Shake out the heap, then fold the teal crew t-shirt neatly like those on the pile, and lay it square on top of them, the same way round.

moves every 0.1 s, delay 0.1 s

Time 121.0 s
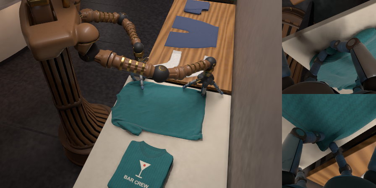C546 R620829573500600500521500598022t500472678i646500657m500513679r358500661e528741524 L499829604504598478599499514018t500517678i646500658m499480678r354500657e459754717

Rm500494500 Lt500496501m501504501
Rm500494501 Lt500496501m501504501
Rm500494501 Lt500496501m501504501
Rt500501500m500492499 Lt500495500m501505500
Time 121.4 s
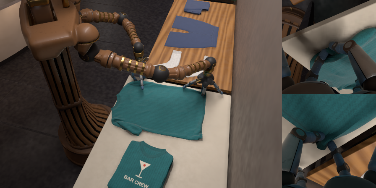C546 R620829573500600500521500598015t500471678i646500657m500506680r358500661e528741524 L499829604504598478599499514008t500512679i646500658m499484679r354500657e459754717

Rt500511495i497500503m500483487r499500499 Lt500495500m501505500
Rt500521489i495500505m500470475r502500502 Lt500495500m501505500
Rt500523487i492500506m500468471r506500505 Lt500494501m501506500
Ri492500506m499471476r507500506 Lt500494497m501507496r501500501
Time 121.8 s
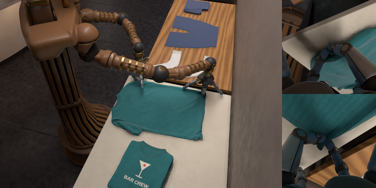C546 R619829573500600500521500598001t500477675i643500660m500497675r360500663e528741524 L499828604504598478599499514002t500508680i646500658m499487680r354500657e459754717

Rt500519489i492500506r508500506 Lt500483490i496500504m501523486r504500504
Ri492500505r506500504 Lt500473481i493500506m501537473r507500506
Ri492500505r505500504 Lt500469479i493500506m501542469r508500507
Ri492500505r504500503 Lt500470479i492500506r510500508
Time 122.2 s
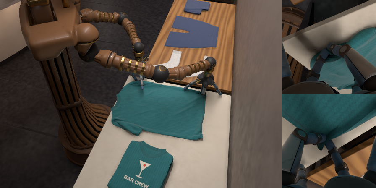C546 R619829573500600500521500598001t500477676i633500667m500497676r369500669e528741524 L499828604504598478599499514000t500507680i642500661m499487680r359500662e459754717

Ri492500505r505500503 Li492500506r508500506
Ri492500504r502500501 Li492500506
Ri492500504 Li492500505r505500503
Ri493500504r502500501 Li492500505
